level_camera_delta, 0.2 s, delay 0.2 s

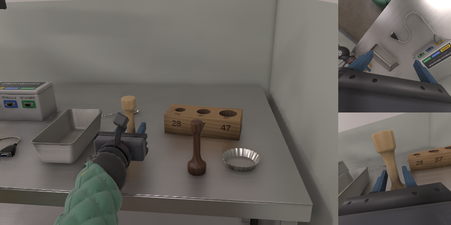R -103 332 724, 17 -2 98, 99 1 -17, 40. L -415 116 741, 0 100 0, -44 0 90, 110. Camera 396, -1 38 93, 100 4 0

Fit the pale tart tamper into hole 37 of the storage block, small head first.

R500507500500500499500 L500500500500500500500
